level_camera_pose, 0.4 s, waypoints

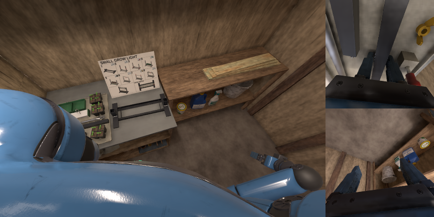R 518 672 99, 19 91 38, -90 0 44, 94. L -674 832 250, -25 97 -7, 30 0 -96, 34. Base. Camera 852, 0 86 51, 100 0 0
R629668275519591538410500544094 L331708313475597493530500404034 B500500500

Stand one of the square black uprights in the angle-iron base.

R630668275 L331708313475597493530500404000
